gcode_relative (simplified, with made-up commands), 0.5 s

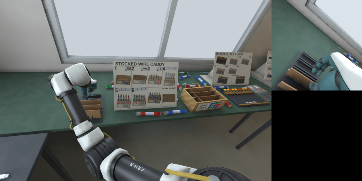R 652 -197 901, 0 0 -100, 87 -50 0, 22, tips 15 28 124, 24 65 126, 6 65 125, -10 40 66, -21 39 59. Base. Head -40 32. Camera 131 -60 1339, 57 -55 -61, -64 -76 9

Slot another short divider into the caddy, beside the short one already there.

G91 G1 X1.7 Y-0.2 Z-38.6 A-0.2 B-0.3 C0.5 S3.4
M100 (thumb) 1.6 12.9 -3.6
M100 (index) -1.0 -7.2 -2.4
M100 (middle) 0.0 -7.1 -2.4
M100 (ring) 0.0 0.7 -1.5
M100 (little) 0.4 0.9 -1.5
